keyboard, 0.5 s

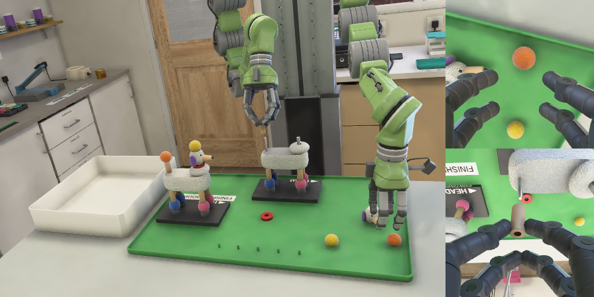R 45 406 1092, -14 90 -42, 95 0 -32, 10, tips 19 -14 146, 18 11 146, -18 7 146, -18 -4 146. L 284 566 806, -8 100 2, -12 1 -99, 43, tips 18 29 147, 18 -29 146, -18 -29 146, -18 29 147. Base. Camera 647, -6 40 92, 99 15 0

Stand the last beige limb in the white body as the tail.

R> w1 x10 L> d2 f17 s3 e1
